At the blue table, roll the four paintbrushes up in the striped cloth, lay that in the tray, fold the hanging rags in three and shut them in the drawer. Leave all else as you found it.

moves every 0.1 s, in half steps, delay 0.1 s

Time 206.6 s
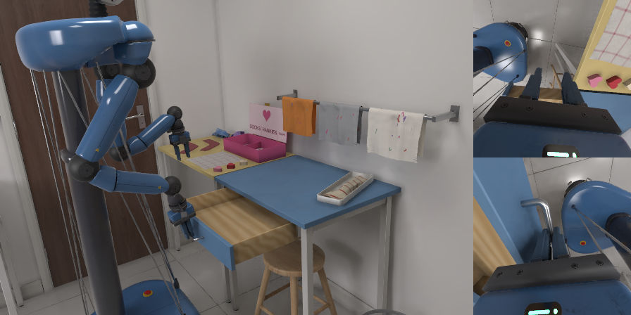C517 R439682595518598510417521449010e366589553 L423636718508600504585491551041e358609673

R470498486
R470498486498504508500
R470498486
hold
hold
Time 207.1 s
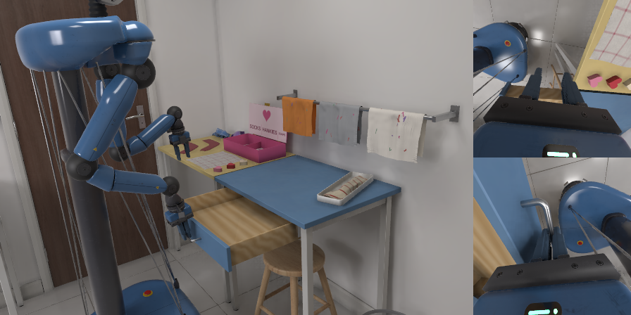C517 R437682594516598509416518448010e365588553 L423636718508600504585491551041e358609673

hold
R497498499500500500500
hold
hold
hold
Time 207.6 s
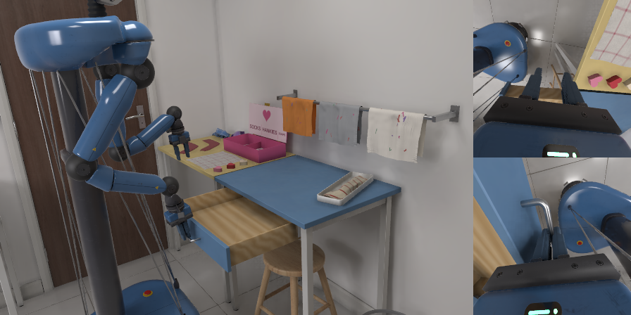C517 R437682593516598510416518448010e365588553 L422636718508600504585491551041e358609672

R500500500500500500500
hold
hold
hold
R501500502500500500518
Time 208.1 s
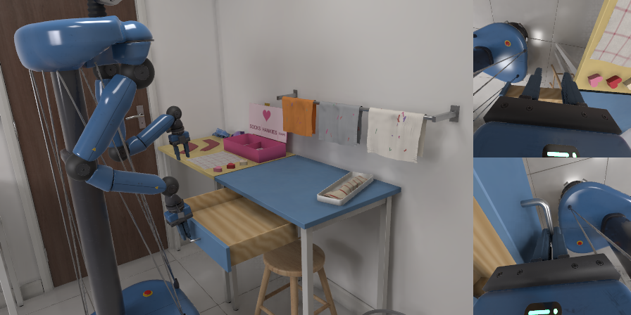C517 R437682593516598509417518448010e365588553 L422636718508600504585491551041e358609672

hold
hold
hold
hold
hold
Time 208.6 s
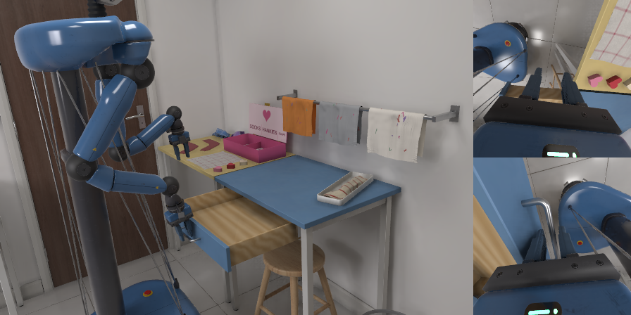C517 R437682594516598510417518448028e365588553 L422636718508600504585491551041e358609672

hold
hold
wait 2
R496498498499504506500
hold
hold
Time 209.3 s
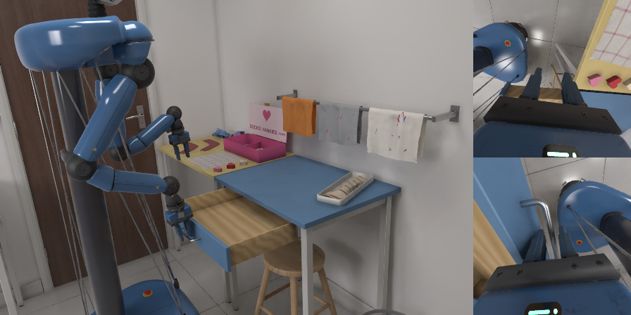C517 R436682593514599509415516450028e365589554 L423636718508600504585491551041e358609673

hold
R490468495 L503498501501500497500
R480436491501500497500 L507498503504500495500
R484428494 L508498505504500495500
R494434499502500496503 L509496504503500493500
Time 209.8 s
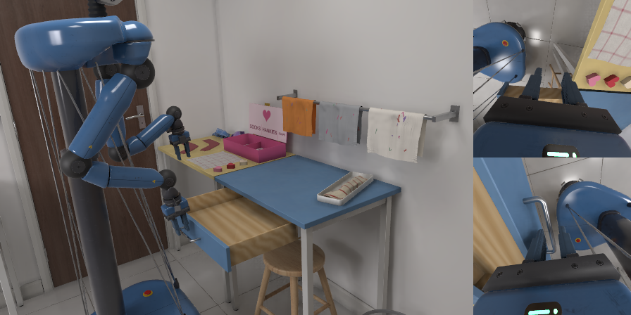C517 R434673592515599509415517449028e362585551 L424636718510599506585488551041e358609672

R498444501502500496500 L512496504503500493500
R501452502502498496507 L515496505505500492500
R509460506503498493500 L517494504505500492500
R517468513505500492505 L517494504505500492500
R534474524505500492500 L518492505505500492500
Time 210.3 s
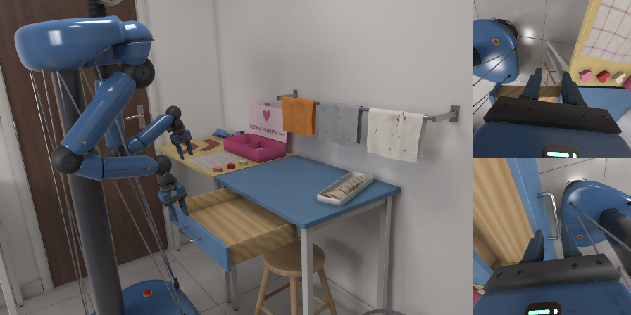C517 R436658594520597512417524450040e359579545 L428634720518598510584480551041e357609672

R549476533506500491505 L518492505505500492506
R558478539505500490500 L520490506506500491500
R563478543505500490505 L522488505506500491512
R564476545507500489500 L525482503505500490500
R564472545507500489507 L528478503506500487511
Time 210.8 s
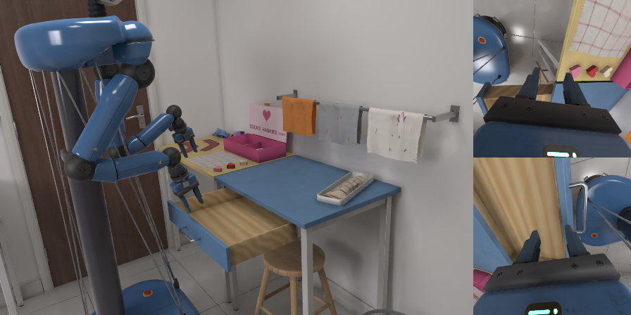C517 R451651605529594518420534451050e369589548 L434631721526595515582470549053e358609672

R559468545507500489500 L533474503508500486500
R558462546507500489506 L534470502509500487506
R559456548505500490500 L537466503509500487500
R559452552507500489506 L540464503508500486506
R560448557507500489500 L542462502508500486500
